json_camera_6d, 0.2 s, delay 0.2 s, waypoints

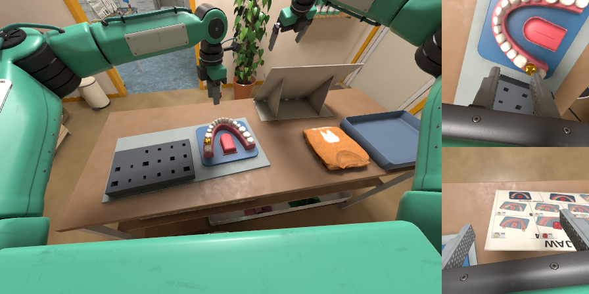R 260 -425 600, 2 23 97, 95 -32 6, 110. L -26 -179 533, 0 62 79, 43 71 -56, 39. Base. Camera 547, 0 -62 -78
{"right": {"position": [0.260, -0.425, 0.600], "rotation": [-0.321, -0.920, 0.223, 0.947, -0.316, 0.059], "gripper": 0.110}, "left": {"position": [-0.026, -0.179, 0.533], "rotation": [0.903, -0.340, 0.263, 0.430, 0.711, -0.556], "gripper": 0.039}, "base": [0.000, 0.000, 0.000]}

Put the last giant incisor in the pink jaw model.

{"done": true}
